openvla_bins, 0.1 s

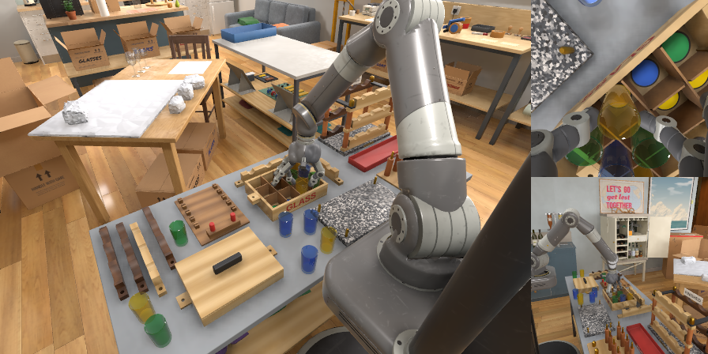R 137 15 1099, 1 79 62, -98 -12 17, 42, tips 0 -35 176, 30 101 174, 0 31 178, -30 104 173. Base. Camera 784, -3 -79 -62

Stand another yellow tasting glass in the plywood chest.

128 128 128 128 128 128 77 128 127 128 128 128 128 128 129 128 128 128 128 128 128 128
